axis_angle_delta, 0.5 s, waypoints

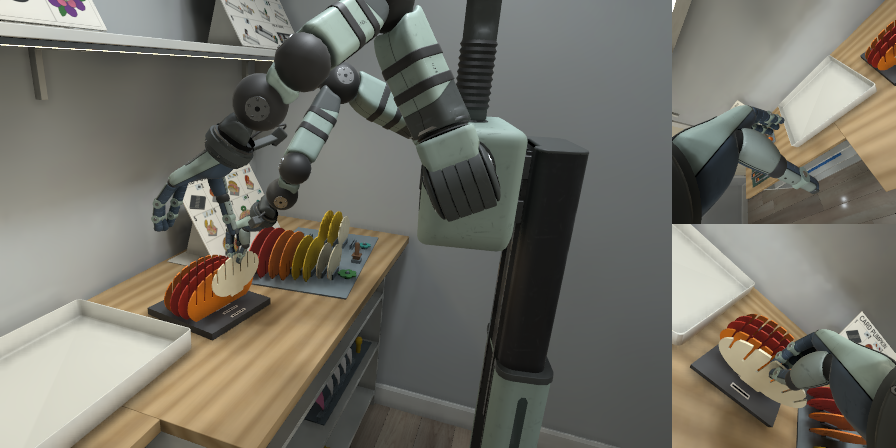R 541 -30 170, 9 9 -99, 94 -34 6, 0, tips 12 33 104, 20 44 105, 4 44 104, -8 36 47. L 440 350 385, 0 0 -100, -100 0 0, 81, tips 13 10 103, 18 -89 104, 3 -89 105, -11 -90 102. Base. Camera 142 951 607, 16 -94 -31, -98 -18 4

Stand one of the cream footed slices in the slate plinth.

right position: 0.1 -0.3 -4.7; rotation: 0.38 -0.92 0.12 0.3; thumb: 0.1 1.5 -0.6; index: -0.2 -0.8 -0.4; middle: 0.0 -0.7 -0.4; ring: 0.0 -0.1 0.1
left position: -0.1 0.0 0.0; rotation: 0.50 -0.86 -0.12 0.1
base: 0.0 0.0 0.0
